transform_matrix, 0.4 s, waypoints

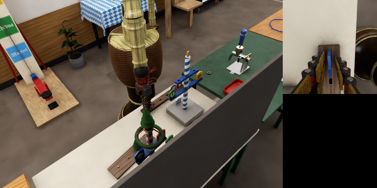R 398 -199 54, -1 1 -100, -100 -9 1, 21. Base. Camera 1168 -638 1012, -63 34 -69, 56 82 -10
matrix: 0.088 -0.996 -0.009 0.398 -0.996 -0.088 0.005 -0.199 -0.006 0.009 -1.000 0.054; gripper: 0.021
base: 0.000 0.000 0.000

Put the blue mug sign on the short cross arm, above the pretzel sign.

gripper: 0.000
